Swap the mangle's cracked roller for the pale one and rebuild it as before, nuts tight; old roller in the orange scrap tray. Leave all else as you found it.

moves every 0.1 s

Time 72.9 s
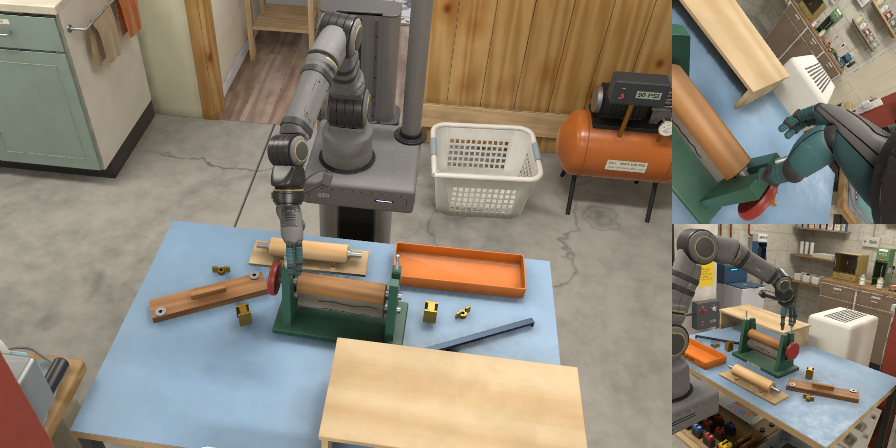C543 R480742486499600500497500400055t513506605i520573605m506572606e499670583

R553542501500517499500
R537554500500511499500
R520553500500506500500
R508544500500503500500
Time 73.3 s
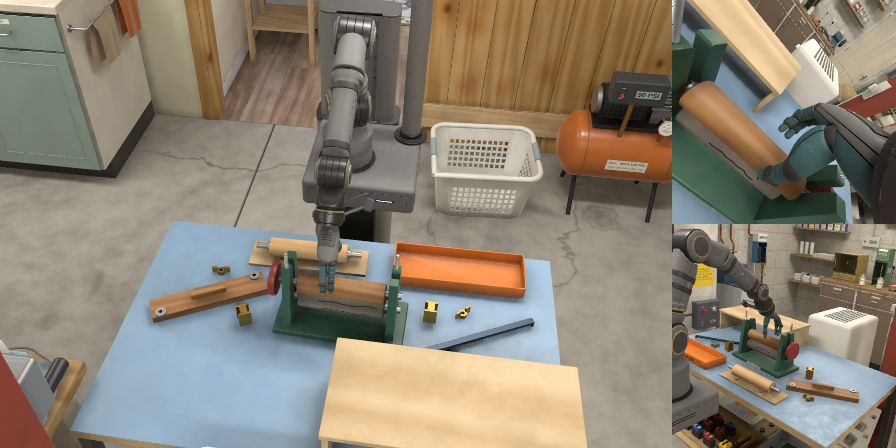C543 R494758486500600500482500402055t513506605i520573605m506572606e506671580

R502527501
R500514501
hold
R499501500
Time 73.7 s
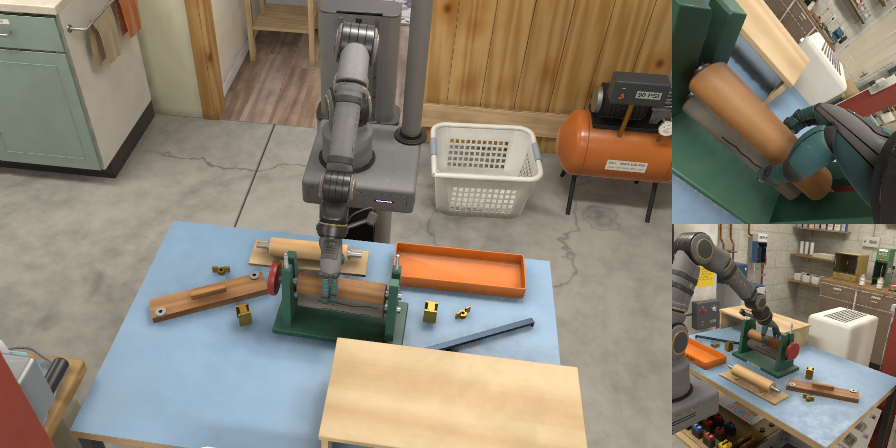C543 R495765487500600500481500402055t513506605i520573605m506572606e507673576

hold
hold
Rt500503500i500495500m500495500
R498498499500500499500
Rt500503500i500495500m500495500
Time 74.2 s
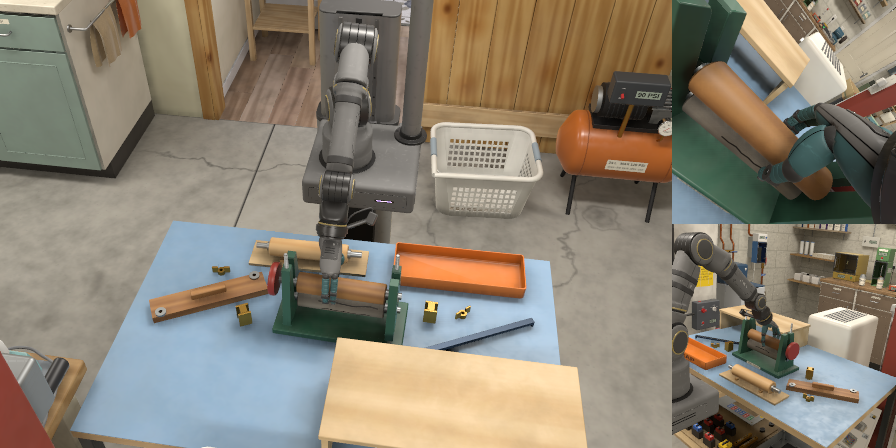C543 R495765487500600500481500402049t513507605i520569605m506569606e507673576

Rt500503500i500495500m500494500
Rt499503500i500495500m500494500
Rt499504500i500495500m500494500
Rt500504500i500495500m500494500
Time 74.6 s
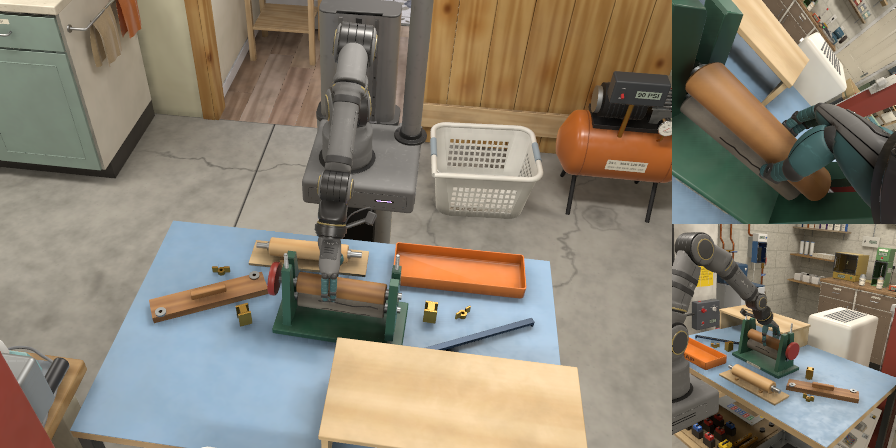C543 R495764486500600500481500402041t513511605i520564605m506563606e506673576

Rt500504500i500495500m500499500
R500500501i500498500m499497499
Rt501511498i499495499m499493497
Rt501519496i499491498m499489496
Rt502521495i499489497m500487495
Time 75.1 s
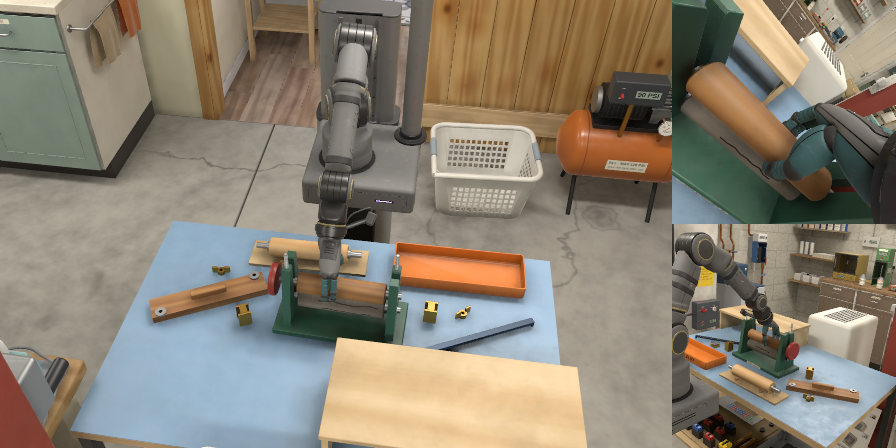C543 R495765486500600500481500402035t513514604i520562605m505562605e506673576

Rt502522495i499487497m500486496
hold
Rm499486496
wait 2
R499496500
R499492500
R499480500
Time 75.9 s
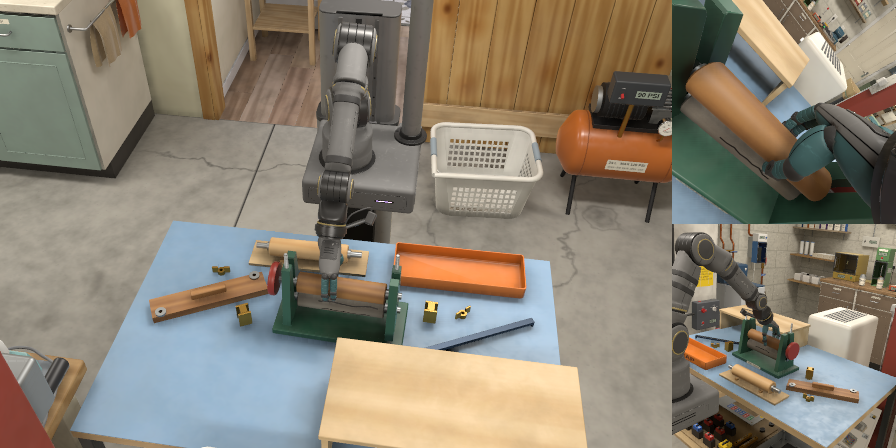C543 R495764486500600500481500402035t513514605i520561605m505561606e506673577

R499465500
R499449500
R499437500
R499431500
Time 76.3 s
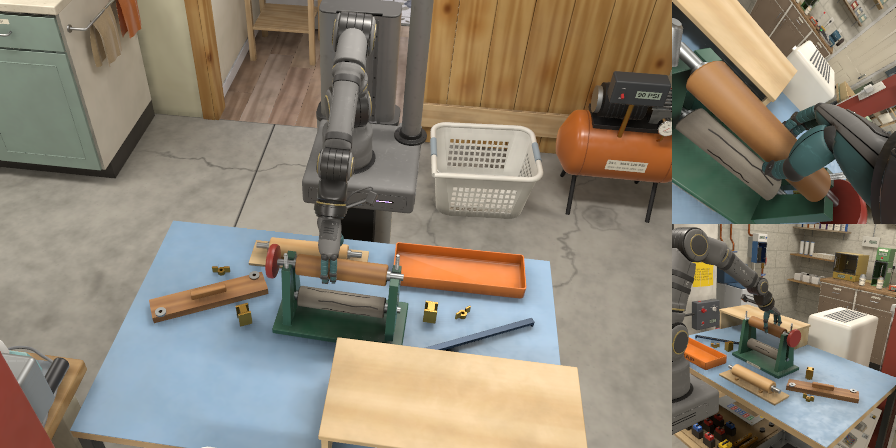C543 R495748486500600500481500402035t513514605i520561605m505561606e506670583

R496430500
R488434497
R475441492500500501500
R459458486
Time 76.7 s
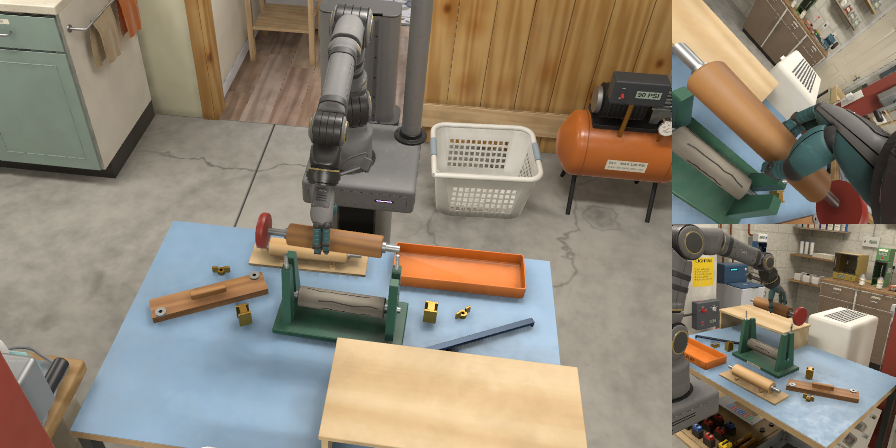C543 R490727485500600500481500402035t513514605i520561605m505561606e504668588

R446478481501500502500
R437500478
R434518477500500502500t500522495
R435532478
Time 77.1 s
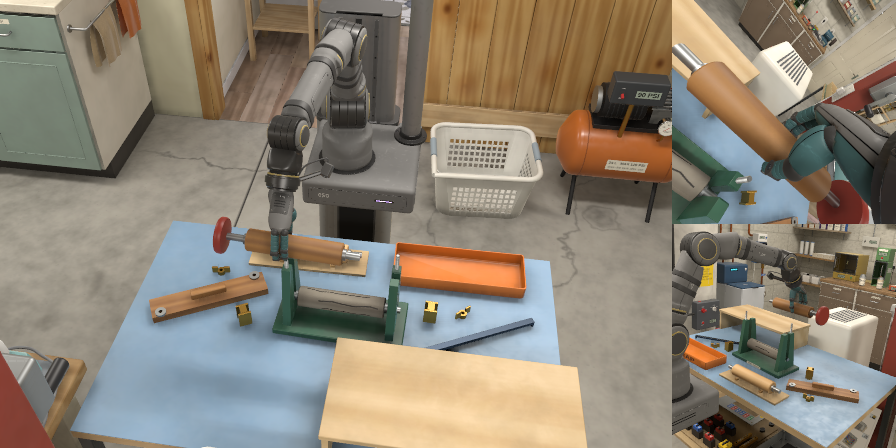C543 R469727477498600501481501402035t513514605i520561605m505561606e500672578

R438541480499499502500
R442548481
R446553483500500502500
R451558484
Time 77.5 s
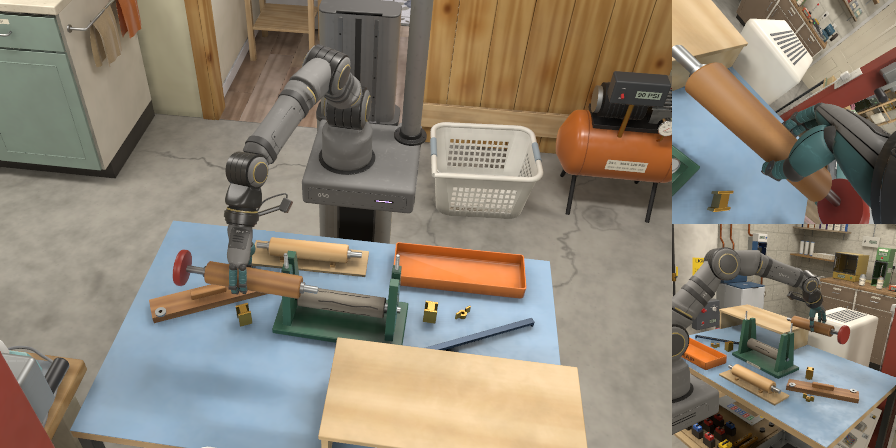C543 R450744471496600501482501402035t512514605i520561605m505561606e491681566

R456562486
R462566488499500501500
R469569490499500501500
R478567493
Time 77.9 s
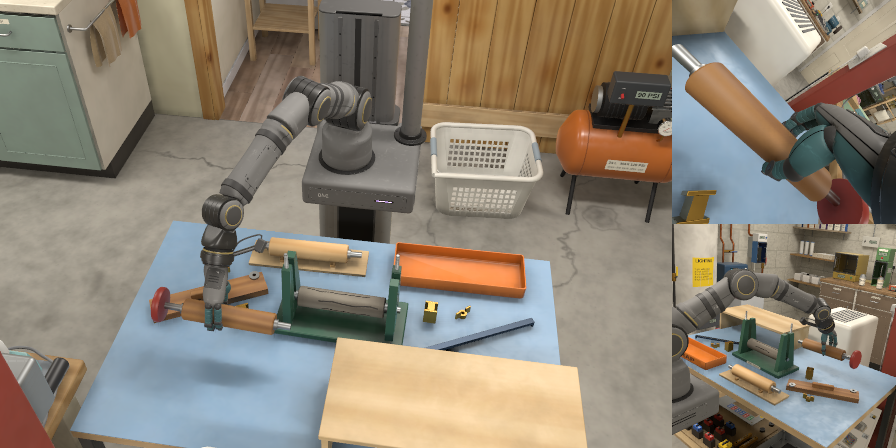C543 R438764467496600501482501402035t512514605i520561605m505561606e481695557

R486562495
R493548498
R498533499
R500517500
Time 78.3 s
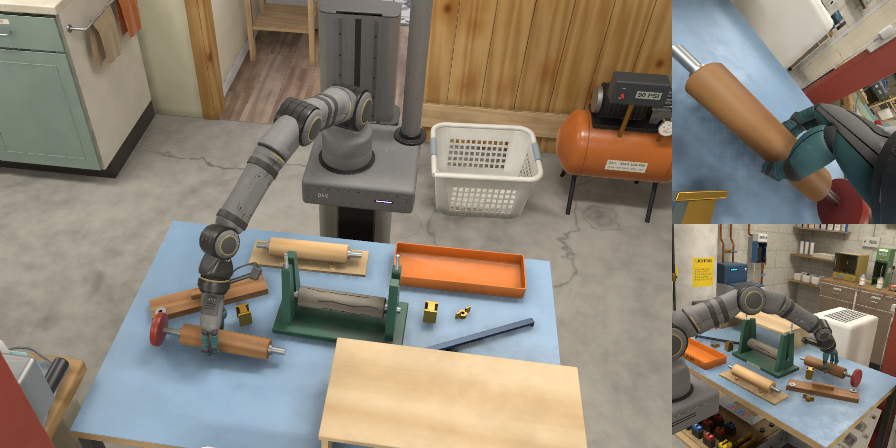C543 R434783465495600501482500402035t512514605i520561605m505561606e476705554

hold
hold
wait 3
R500499501t500511498i499494499m500493498
Rt501500500i500499500m500499500
